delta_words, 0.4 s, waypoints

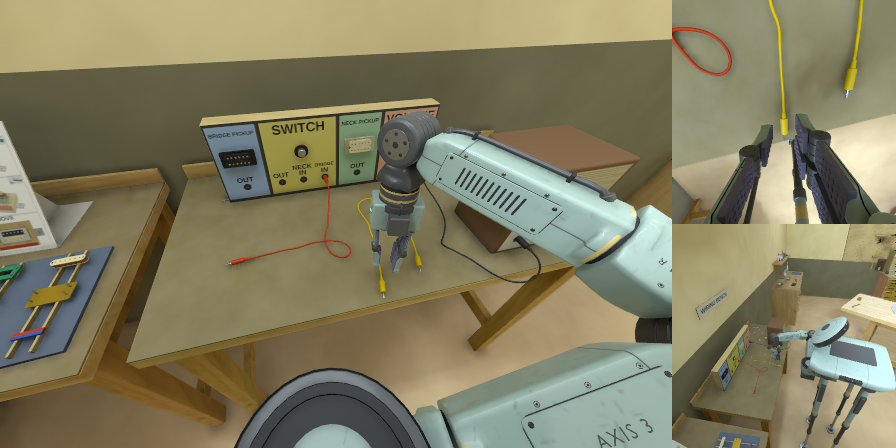R 103 403 305, -1 99 -12, 100 0 -6, 25. Base. Head -2 45. Camera 479, 0 70 71, 100 0 0

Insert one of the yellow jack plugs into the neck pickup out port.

R down 56 near 8 ccw 2 B500500500 E500500
